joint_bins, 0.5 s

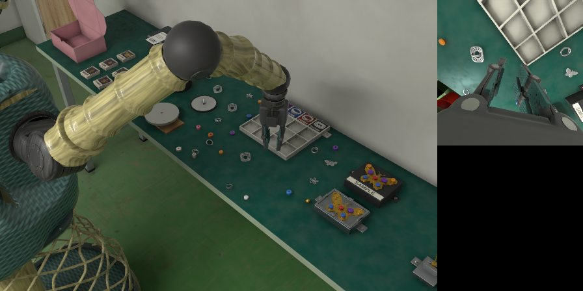R joints 158 42 -6 112 -51 -50 -13, 619 -514 885, -1 -1 -100, 46 -89 1, 26. Torso joints 523. Camera -355 -1189 1923, 55 51 -66, 65 -76 -5

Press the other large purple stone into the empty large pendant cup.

112 116 166 142 119 127 102 60 127
